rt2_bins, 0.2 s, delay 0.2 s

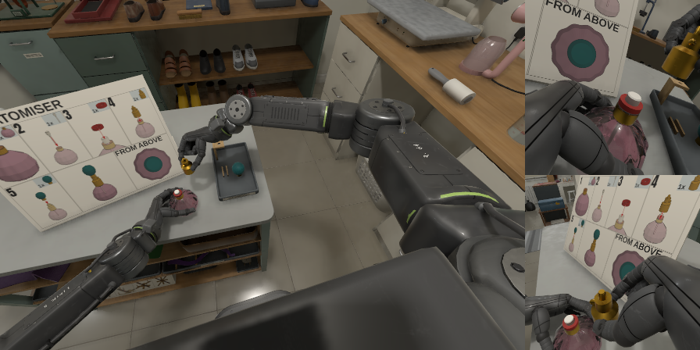R 502 73 134, -50 50 -71, 71 71 0, 13, tips 13 22 104, 13 57 105, 6 38 53, -9 35 47, -18 35 43. L 459 115 35, 33 -82 -47, -93 -38 0, 67, tips 14 2 104, 18 -76 106, 4 -80 105, -10 -79 102, -23 -75 92. Base. Camera 122 -20 568, 55 -16 -82, -28 -96 0

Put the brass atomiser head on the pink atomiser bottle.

0 119 136 123 127 128 139 254 128 128 128 128 128 128 128 128 128 128 128 128 128 128 128 128 128 128 128 128 128 89 128 128 128 128 128 128 128 128 128 128 128 128 128 128 128 128 128 128
